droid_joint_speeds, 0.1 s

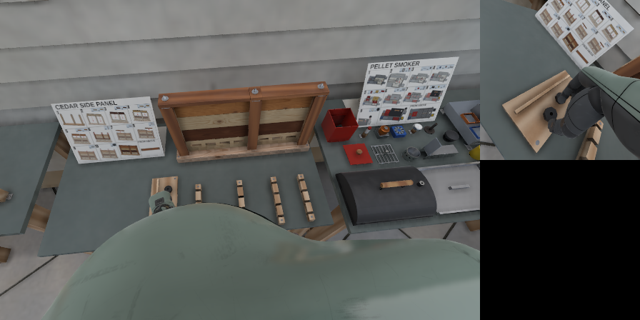R joints -22 -9 95 -14 -52 24, 488 141 742, 0 0 -100, 100 6 0, 25, tips 20 25 149, 20 87 150, 8 52 90, -13 48 80. Torso joints 725. Base. Head -24 60. Camera 91 -27 1688, 46 -20 -87, -40 -92 0

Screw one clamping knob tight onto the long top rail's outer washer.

[-0.01, 0.04, -0.31, -0.10, 0.25, 0.16, 0.78, 0.000, 0.000, 0.000, 0.000, 0.000, 0.000, 0.000, 0.000, 0.000, 0.000, 0.000, 0.000, 0.001, 0.000, 0.000, 0.00, 0.00, 0.00]
